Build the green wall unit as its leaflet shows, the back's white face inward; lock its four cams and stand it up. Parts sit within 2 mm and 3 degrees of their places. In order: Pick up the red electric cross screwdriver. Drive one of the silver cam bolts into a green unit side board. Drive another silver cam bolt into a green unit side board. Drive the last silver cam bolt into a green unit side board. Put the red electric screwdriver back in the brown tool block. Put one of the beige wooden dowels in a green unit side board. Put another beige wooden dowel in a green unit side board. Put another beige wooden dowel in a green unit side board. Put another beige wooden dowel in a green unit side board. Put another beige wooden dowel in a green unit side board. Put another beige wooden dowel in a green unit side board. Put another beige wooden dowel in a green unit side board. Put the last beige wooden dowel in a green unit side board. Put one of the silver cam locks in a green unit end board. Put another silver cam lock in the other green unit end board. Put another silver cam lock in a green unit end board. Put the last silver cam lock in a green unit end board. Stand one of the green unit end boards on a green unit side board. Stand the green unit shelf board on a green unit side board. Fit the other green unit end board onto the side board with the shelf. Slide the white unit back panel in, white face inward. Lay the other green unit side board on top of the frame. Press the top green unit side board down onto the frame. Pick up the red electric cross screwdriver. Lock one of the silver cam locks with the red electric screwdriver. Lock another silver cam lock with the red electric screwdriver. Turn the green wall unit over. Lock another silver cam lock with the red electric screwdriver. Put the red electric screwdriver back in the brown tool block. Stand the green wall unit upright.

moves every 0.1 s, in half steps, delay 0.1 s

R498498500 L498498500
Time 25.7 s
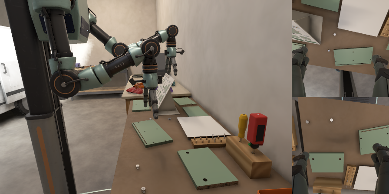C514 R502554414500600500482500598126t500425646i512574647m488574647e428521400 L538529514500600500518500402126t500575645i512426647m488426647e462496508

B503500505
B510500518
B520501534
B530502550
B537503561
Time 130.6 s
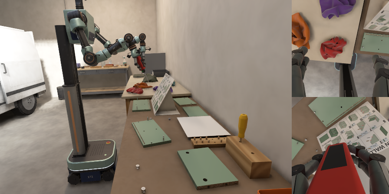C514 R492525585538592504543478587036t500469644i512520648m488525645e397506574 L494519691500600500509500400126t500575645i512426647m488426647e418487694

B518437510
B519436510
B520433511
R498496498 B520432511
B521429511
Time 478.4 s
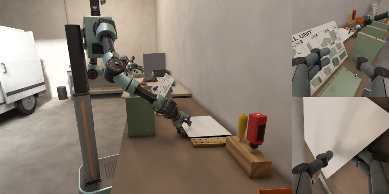C514 R555605475553570547447571454028t500477646i512522647m488522646e459518461 L485535609558538428422500437042t500530645i512471647m488471647e377538634

R508496510
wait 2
Rt500504500m500497500
Rt500505500m500496500
R498498502t500505500
Rt500505500m500496500
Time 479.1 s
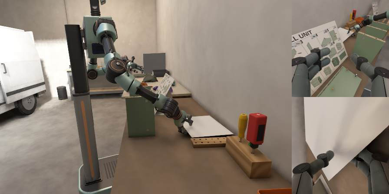C514 R556605476553570547447571454025t500479646i512522647m488520646e461519462 L485535610558538428422500437042t500530645i512471647m488471647e377538634

Rt500505500m500496500
Rt500505500m500501500
Rt500505500
Rt500505500m500502500
Rt500505500
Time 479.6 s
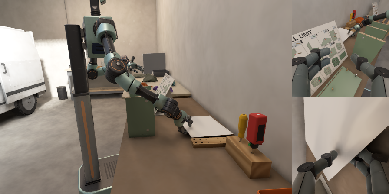C514 R556605476553570547447571454017t500487646i512522647m488519647e461519462 L485535610558538428422500437042t500530645i512471647m488471647e377538634

Rt500505500
Rt500505500
Rt500503498i500497499m500497499
Rt500511494i500489497m500489497
Rt500520487i500481493m500481493
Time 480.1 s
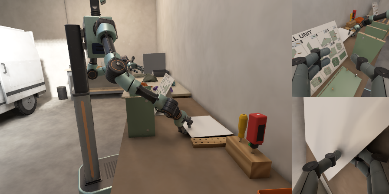C514 R556605476553570547447571454009t500494645i512521646m488519646e461519462 L485535610558538428422500437042t500530645i512471647m488471647e377538634

Rt500517489i500484494m500484493
Rt500516491i500485495m500484494
Rt500518489i500483494m500482492
R498498500498500502500t500520488i500481493m500479491
Rt500522486i500479491m500477489
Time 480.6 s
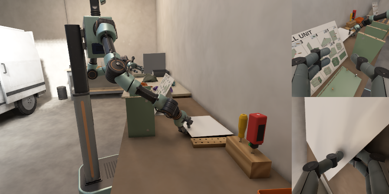C514 R556605476554570547447572454000t500498642i512516645m488515646e461519462 L485535610558538428422500437042t500530645i512471647m488471647e377538634

hold
hold
R496490499501500504500
R494480499505500507500
R493466496508502512500
R493456494511502515500
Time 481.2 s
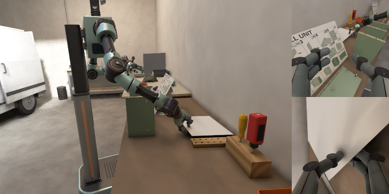C514 R556603476553570549446572456000t500499642i512516645m488514646e461518461 L485535610558538428422500437042t500530645i512471647m488471647e377538634

R495444493513502515500t500520487
R501436494515504517500
R509434498514504519500i500480491m500477489
R514432501516506520500
R520434502514506519500
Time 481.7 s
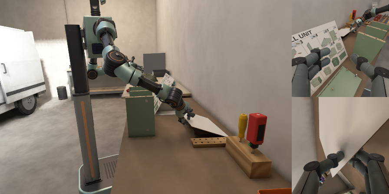C514 R556589475544570556434568467000t500500641i512514645m488513645e462508453 L485535609558538428422500437042t500530645i512471647m488471647e377538634

R524434501512506519500
R526438501510508520500
R530438502510508522500
R532440503510508522500
R533442501510508522500
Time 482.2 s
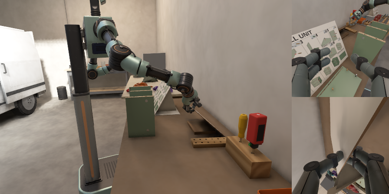C514 R563573475535571561420557479000t500499642i512513644m488512645e470502452 L485535609558538428422500437042t500530645i512471647m488471647e377538634

R532440503507510524500
R528440504507510526500
R524440503505508526500
R518444502505508527500
R514442501502508529500
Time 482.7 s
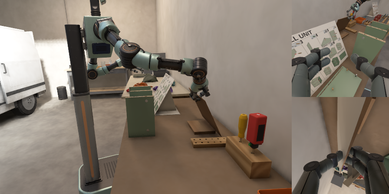C514 R571558475523573564408538490000t500499642i512513644m488512645e482501457 L485535609558538428422500437042t500530645i512471647m488471647e377538634

R510442502503508527500
R504442503501506527500
R498442502501504527500
R494448501501504525500
R491456502500502520500
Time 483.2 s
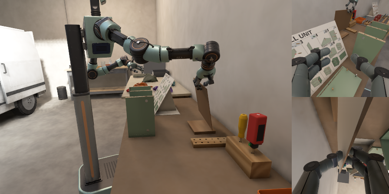C514 R574544475508576564401513496000t500499642i512513644m488512645e494495464 L485535609558538428422500437042t500530645i512471647m488471647e377538634

R491466502499500516500
R493476503500500510500t500522486i500483493m500479489
R494484501501500506500
R496492501
hold
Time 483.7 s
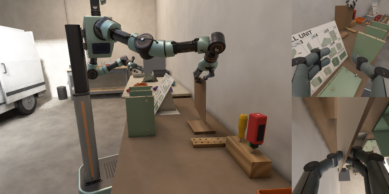C514 R572537475498576565400500498000t500499643i512513644m488512645e499491467 L485535610558538428422500437042t500530645i512471647m488471647e377538634

hold
hold
B496497501
B488491504
B479484506
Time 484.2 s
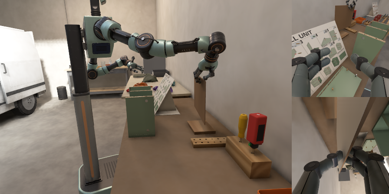C514 R572537475498576564400499497000t500499643i512513644m488512645e499491467 L484536609558538428422500437042t500530645i512471647m488471647e376538633

B470478508
B463473510
B457467513
B452463514
B448461515
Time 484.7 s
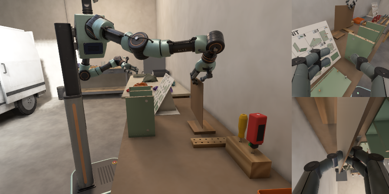C514 R564536463496576564400500494000t500499643i512513644m488512645e492491453 L472535594561538430425500434042t500530645i512471647m488471647e363538615

B447460516
B445458516
B446459516
B447460515
B451463514
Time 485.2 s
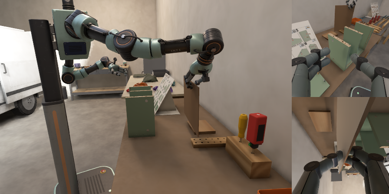C514 R551537441492576564401499488000t500499643i512513644m488512645e480491428 L452535568565538434428500430042t500530645i512471647m488471647e342538582

B457468513
B462471512
B469477509
B477483506
B485489504
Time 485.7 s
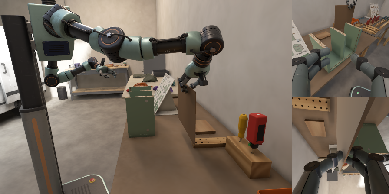C514 R542537424489576564401500484000t500499643i512513644m488512645e471491408 L437535546568538437432500427042t500530645i512471647m488471647e327538556

hold
hold
Rt500521486m500478488
hold
hold
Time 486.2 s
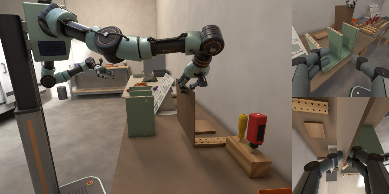C514 R541537422489576563401499483000t500499643i512513644m488512645e470491404 L435536543568538437432500426042t500530645i512471647m488471647e324538551

hold
hold
hold
hold
hold
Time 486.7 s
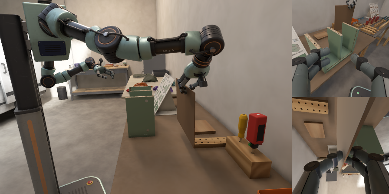C514 R541537421489576564401500483000t500499643i512513644m488512645e470491404 L434535542568538437432500426042t500530645i512471647m488471647e324538551

hold
R496494501501496496500 L514494507495508496500
R497490503502494494500 L535488515488516491500
R499486508502490490500 L555484524485522488500
R500484513503484486500 L566482530481526487500
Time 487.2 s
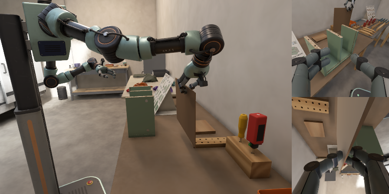C514 R541536422489576564402502481000t500499643i512513644m488512645e470491404 L438534543565533432428499430042t500530645i512471647m488471647e330539554

R497480514502480482500 L569480532480526484500
R497476514503478480500 L566480528480526484500
R497472514504474476500 L564478528478526484500
R496472516505472474500 L561478526479526486500
R498472518505472474500 L549482522485520488500
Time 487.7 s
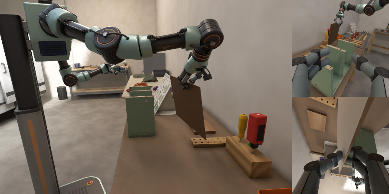C514 R542531425490577563409518463000t500499643i512513644m488512645e469491403 L457529550549511414413498450042t500530645i512471647m488471647e359539564

R498472518505472474500 L537486516488514491500
R497470520506472472500 L516492508
R495470519504472472500
R494470517503474474500
R494470517505472474500
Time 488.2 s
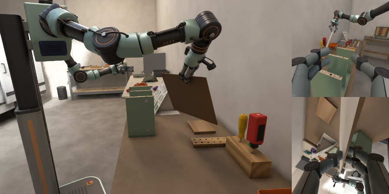C514 R543525430492577563429540443000t500499643i512513644m488511645e468491401 L465526553539500408408499461042t500530645i512471647m488471647e373535567

R498472518505472474500 L497498501500500500500
R499474519503474474500
R497474520504474472500
R494474517504474472500
R494472517503474474500
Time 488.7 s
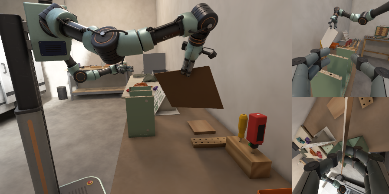C514 R543519435495577564457556429000t500498643i512513644m488511645e467491400 L465526553540500408408499460042t500530645i512471647m488471647e373535568

R494472517503472474500
R493474519503472474500
R493476519504472472500
R493476519504474472500
R491476518503474474500
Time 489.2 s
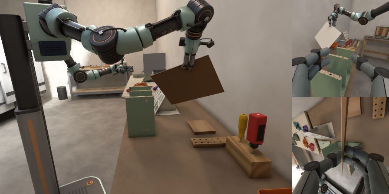C514 R542513440498577564492564424000t500498643i512513645m488511644e467491399 L465526553540500408408499460042t500530645i512471647m488471647e373535567

R489478517503472474500 L496498501
R489478517501472473500
R489480517501472473500
R489480517501472473500
R488480517501472473500
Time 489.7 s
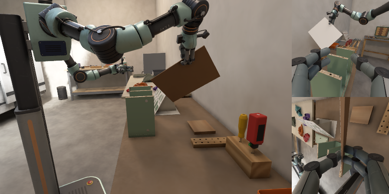C514 R541508444501576565527563427000t500498643i512514645m488511644e466490398 L465526553540500408408499460042t500530645i512471647m488471647e373535567

R485480518501472475500
R483482517503472475500
R483482517503472475500
R483484517501470475500
R483484517501470475500
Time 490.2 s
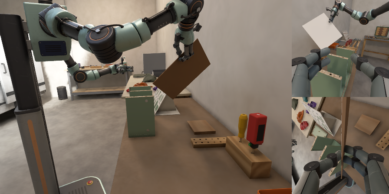C514 R538504449501575566558553438000t500498643i512514645m488511644e465490396 L465526553540500408408499460042t500530645i512471647m488471647e373535567

R483484517501470473500
R481484517501472475500
R479484516501472475500t500523485m500480490
R479486516501470475500
R479486518501470475500
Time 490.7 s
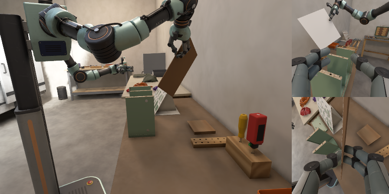C514 R534500453501576565583536457000t500498643i512514645m488511644e464490395 L465526553540500408408499460042t500530645i512471647m488471647e373535567

R481486518501470475500
R479486518501470475500
R479486518501470475500
R479488518501472475500
R477488515503472475500
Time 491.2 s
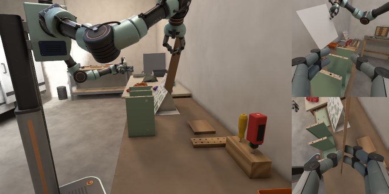C514 R530498458501576565598514483000t500498643i512514645m488511644e463490394 L465526553540500408408499460042t500530645i512471647m488471647e373535567

R477486515501470475500
R477486515500470477500
R477488517500470477500
R477490515502472477500
R484492509501484485500
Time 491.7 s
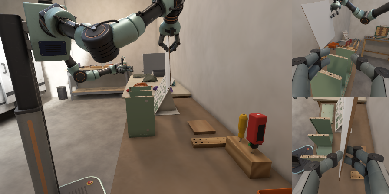C514 R525495462500576565599491510000t500498643i512514645m488511644e463489393 L465526553540500408408499460042t500530645i512471647m488471647e373535567

hold
hold
R497496501
hold
R495496502501498498500
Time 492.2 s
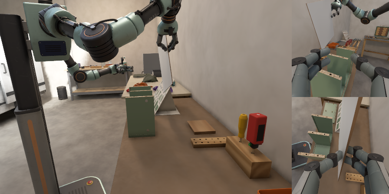C514 R524495463500576565597485517000t500498643i512514645m488511644e462489392 L465526553540500408408499460042t500530645i512471647m488471647e373535567

R487492506502488490500m500481491
R481490512501476479500
R476488515501470475500
R475488516501470475500
R475488516501470475500
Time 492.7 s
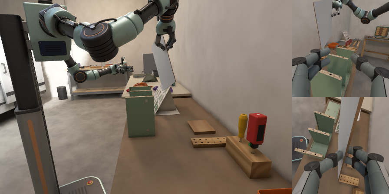C514 R521493466500576565591474531000t500498643i512514645m488511644e462489392 L465526553540500408408499460042t500530645i512471647m488471647e373535567

R475488516501470475500
R474488514502470477500
R474490514502472477500i500481491
R474490514501472475500
R474490514501470475500
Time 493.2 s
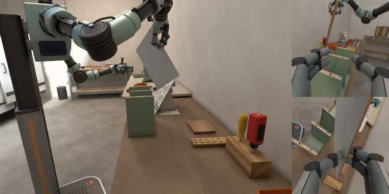C514 R515491470500576565572455553000t500499643i512514645m488511645e461488391 L465526553540500408408499460042t500530645i512471647m488471647e373535567

R474488514500470477500
R474488514500470477500
R474488514500470477500
R474490514502470477500
R472490513503468475500
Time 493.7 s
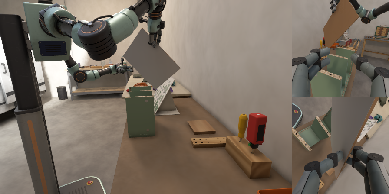C514 R509489474499577564543443570000t500499643i512514645m488512645e461487390 L465526553540500408408499460042t500530645i512471647m488471647e373535567

R472490513501468475500
R472490513500470477500
R472490513500470477500
R472490511502470477500
R472490511502470477500
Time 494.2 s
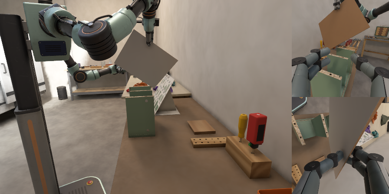C514 R503487477499578563508437577000t500499643i512514645m488512645e462487391 L465526553540500408408499460042t500530645i512471647m488471647e373535567

R472490511500472477500
R470490512500470477500
R470492512502470477500t500521486m500479489
R472492511502470477500
R473490509501470475500
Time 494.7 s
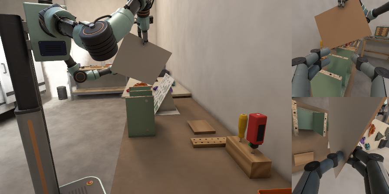C514 R496486481498578563473439574000t500499643i512514645m488512645e462488391 L465526553540500408408499460042t500530645i512471647m488471647e373535567

R471490511501470475500
R471490511502470477500
R471492511502470477500
R471492511503470475500
R472492511502472477500
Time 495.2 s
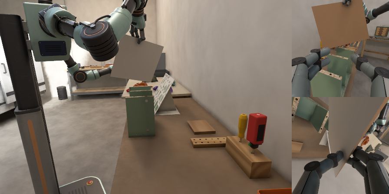C514 R490484484498578563440449562000t500499643i512514645m488512645e463488392 L465526553540500408408499460042t500530645i512471647m488471647e373535567

R471492511502470477500
R471492511503470475500
R471490509503470475500
R471490509503470475500
R471492509502470477500
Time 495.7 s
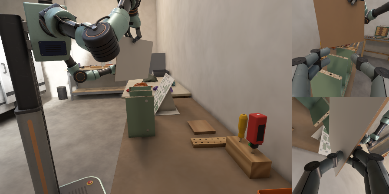C514 R483482487498578563416464541000t500499643i512514645m488512645e463489394 L465526553540500408408499460042t500530645i512471647m488471647e373535567

R471492511503470475500
R472492511503470475500
R471492509503470475500
R474492508502472477500
R474494508503474480500
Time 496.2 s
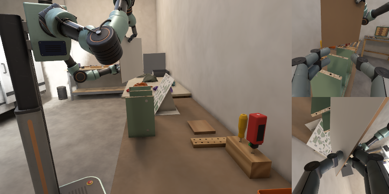C514 R477481489498577564402484516000t500499643i512514645m488512645e465491397 L465526554540500408408499460042t500530645i512471647m488471647e373535567

R478496507504478482500
R482498504503482486500
R489508502502490490500
R493518502
R496514499
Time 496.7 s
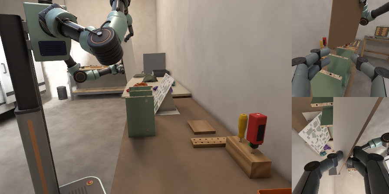C514 R472481491498576564400499498000t500499643i512513645m488512645e465492397 L465526553540500408408499460042t500530645i512471647m488471647e373535567

R496504499
hold
hold
hold
hold
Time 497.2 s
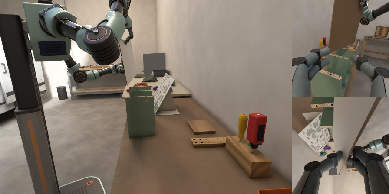C514 R472483491498576565400499498000t500499643i512513645m488512645e463491395 L465526553540500408408499460042t500530645i512471647m488471647e373535567

hold
R495498496
hold
hold
hold
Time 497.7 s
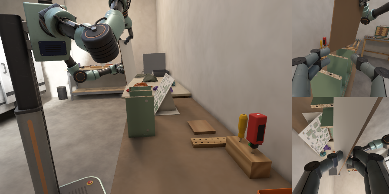C514 R472484491498576565400499498000t500499643i512513645m488512645e463490393 L465526553540500408408499460042t500530645i512471647m488471647e373535567

Rt500520487m500478488
L500498500501502498500
L513490492504508495500
L530480481505516493500
L546472472508524490500
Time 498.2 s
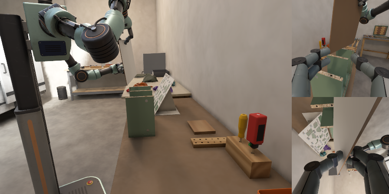C514 R472484491498576565400499498000t500499643i512513645m488512645e463490393 L467525552536501407407502464042t500530645i512471647m488471647e375534567

L553468466510528489500
L549470465510526491500
L536478466507520492500
L519486466504510495500
L507492464503504499500
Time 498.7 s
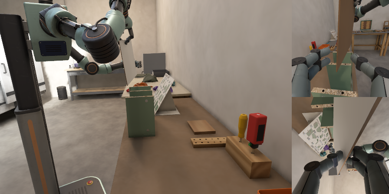C514 R472484491498576565400499498000t500499643i512513645m488512645e463490393 L479519543515505401402512485042t500530645i512471647m488471647e397522566

L502500465
L501500468
L501500481
hold
hold
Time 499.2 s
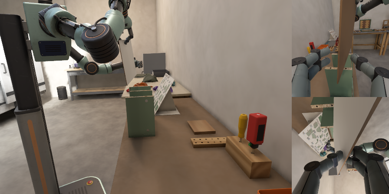C514 R472484491498576565400499498000t500499643i512513645m488512645e463490393 L480519536515506401402512486042t500530645i512471647m488471647e399522560

Lt500496500i500505500m500504500
Lt500495500m500505500
Li500506500m500505500
Lt500495500i500506500m500505500
Lt500495500i500506500m500505500
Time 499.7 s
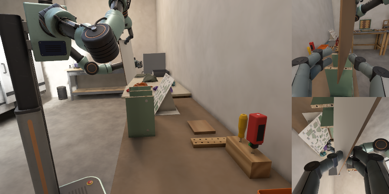C514 R472484491498576565400499498000t500499643i512513645m488512645e463490393 L480519536515506401402512486032t500525645i512476647m488476647e399522560

Lt500495500i500506500m500505500
Lt500495500i500506500m500505500
Lt500495500i500506500m500505500
Lt500495500i500506500m500505500
Lt500495500i500506500m500505500
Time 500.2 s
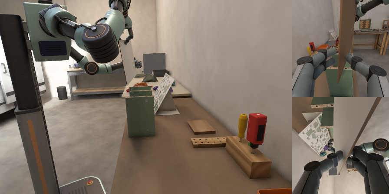C514 R472484491498576565400499498000t500499643i512513645m488512645e463490393 L480519536515505401402512486017t500518645i512485647m488483647e399522560

Lt500495500i500506500m500505500
Lt500495500i500506500m500505500
Lt500495500i500506500m500505500
Lt500495500i500506500m500505500
Lt500495500m500506500
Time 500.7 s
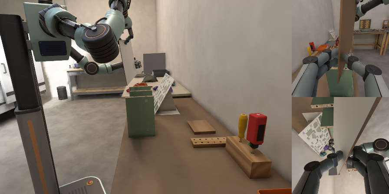C514 R472484491498576565400499498000t500499643i512513645m488512645e463490393 L480519536515505401402512486003t500511645i512492647m488490647e399522560

Lt500501500i500501499m500506500
Lt500489495i500511495m500508496
Lt500478487i500520489m500516491
Lt500469479i500526485m500521486
Lt500470480
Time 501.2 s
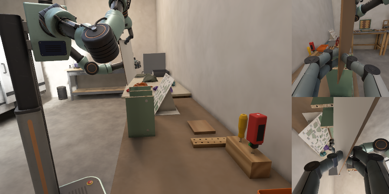C514 R472484491498576565400499498000t500499643i512513645m488512645e463490393 L480519536515505401402512486000t500508645i512495647m488494646e399522560

Lm500521488
Lt500472482i500526485
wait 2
R500500500 L493502502499498502500
R506502502501500503500 L491508501498496506500
R512506502500498506500 L487516502497494509500
R516510504498498510500 L485520501495492513500
R519514507497496514500i500482492m500477487 L482524502496490518500
